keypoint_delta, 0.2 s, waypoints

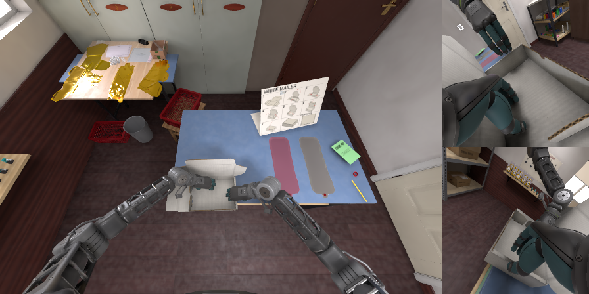R 77 767 92, -1 100 0, -100 -1 0, 24, tips 15 28 124, 21 66 125, 4 67 126, -13 66 121. L -88 842 157, -2 100 0, -100 -2 -1, 44, tips 15 -15 124, 22 -73 125, 4 -75 124, -13 -79 122. Base. Head 0 64. Camera 1639, 0 90 44, 100 0 0

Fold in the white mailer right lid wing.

R502499499494501501503501502t500500500i500499500m500500500r500499500 L498520497482497502502502503t500499500i496486502m500490502r500500500 B500500500 E499500
